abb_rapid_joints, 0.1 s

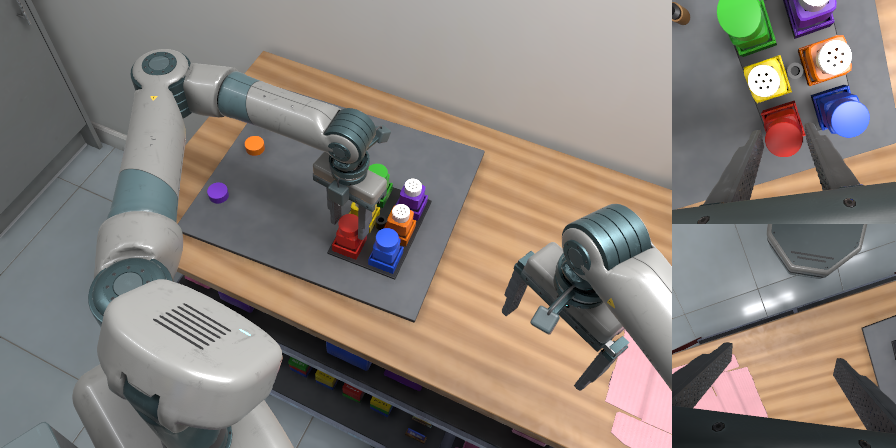R joints 113 32 -89 111 -67 95 -100, 510 -115 1098, 0 0 -100, 0 100 0, 128. L joints 88 62 -89 124 88 -90 -98, 490 319 896, 0 0 -100, 33 -94 0, 53. Torso joints 652. Base. Camera 68 -253 1958, 31 46 -83, 81 -59 -2
T_ROB_R: MoveAbsJ [113.2,32.2,-89.2,111.4,-67.0,94.9,-99.6], vmax, fine, tool0;
T_ROB_R: g_MoveTo 128.0;
T_ROB_L: MoveAbsJ [87.7,61.7,-88.9,124.3,88.3,-90.0,-98.3], vmax, fine, tool0;
T_ROB_L: g_MoveTo 53.1;
Set_torso [652.0];
Set_base [0.0,0.0,0.0];

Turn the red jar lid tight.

T_ROB_L: MoveAbsJ [86.9,61.7,-87.7,124.0,88.5,-90.6,-62.0], vmax, fine, tool0;
